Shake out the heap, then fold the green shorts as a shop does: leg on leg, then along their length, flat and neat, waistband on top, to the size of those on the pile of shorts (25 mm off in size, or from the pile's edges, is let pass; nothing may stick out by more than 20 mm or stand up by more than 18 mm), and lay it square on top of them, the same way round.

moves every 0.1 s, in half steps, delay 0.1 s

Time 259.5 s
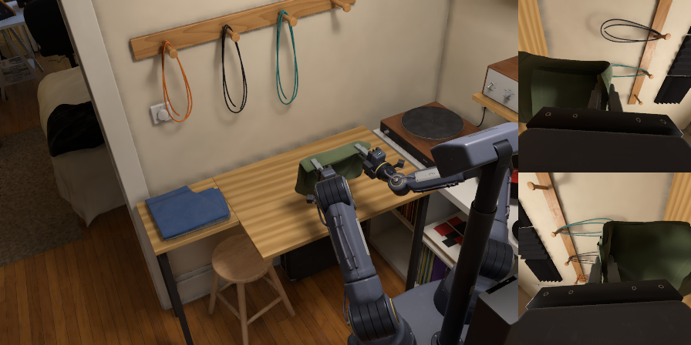C539 R571779630447486584492599512008e673758564 L529779610463487592505401488010e536729505

hold
hold
B502504500
B505510500
B509516500
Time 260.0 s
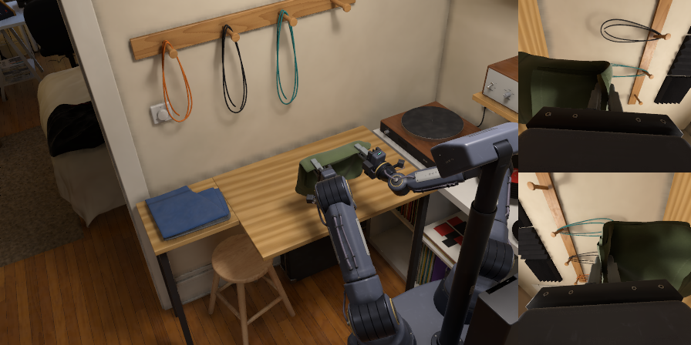C539 R569779630447486584492599512008e671758564 L527779610463487592505401488010e534729505

B512522500
B515528500
B518534500
B521539500
B524544500
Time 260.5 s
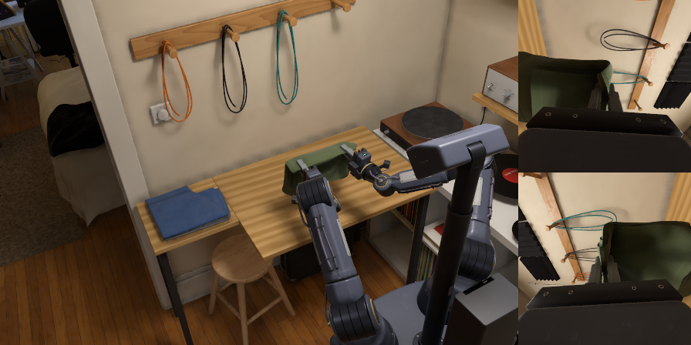C539 R554779630447486584492599512008e653758564 L511779611463487592505401488010e516729505

B526548501
B528553501
B530556500
B531559500
B532561500
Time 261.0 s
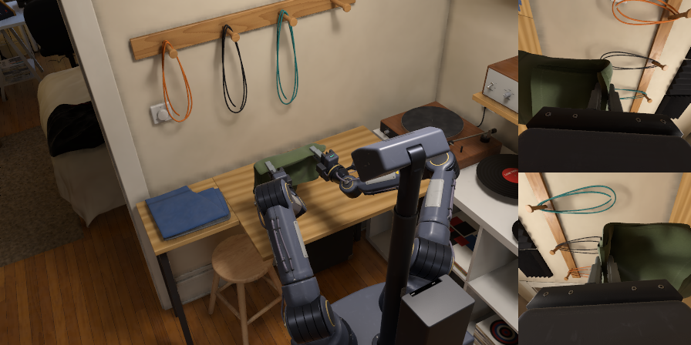C539 R518779631447486584492599512008e620758565 L476779612463487592505401488010e483729506

B533562500
B535565500
B535566501
B534564501
B534563500
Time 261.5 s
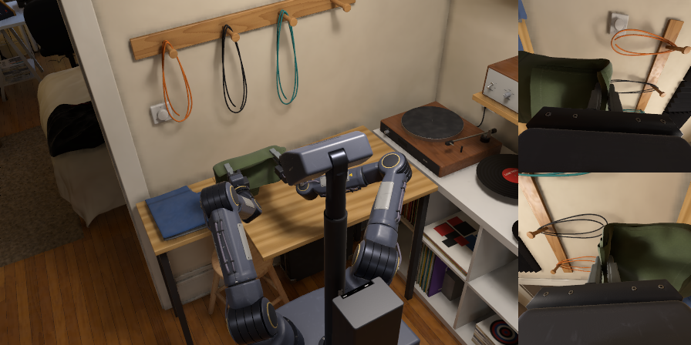C539 R479779631447486584492599512008e581758566 L436779612463487592505401488010e444729507

B534564500
B533561501
B532558501
B530556500
B528552500
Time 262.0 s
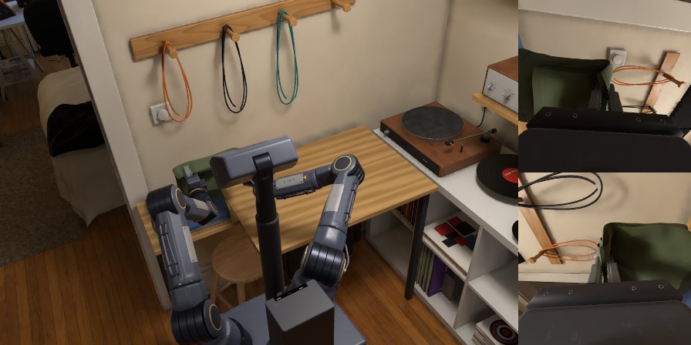C539 R445779632447486584492599512008e545758567 L403779613463487592505401488010e408729507

B526549500
B523544500
B520539500
B518533500
R508498502 B515528500
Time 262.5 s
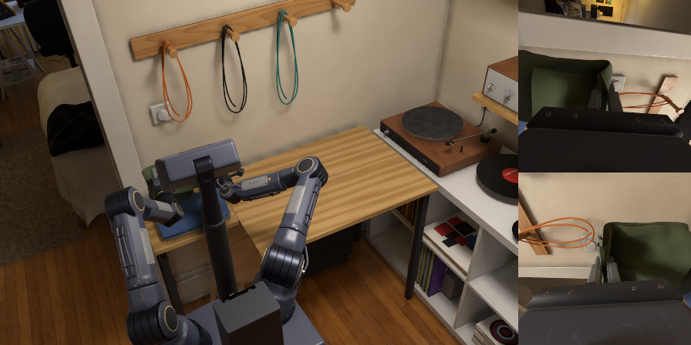C539 R418779632447486584492599512008e519758567 L376779613463487592505401487010e382729508

B512521500
B508516500
B505510500
hold
hold
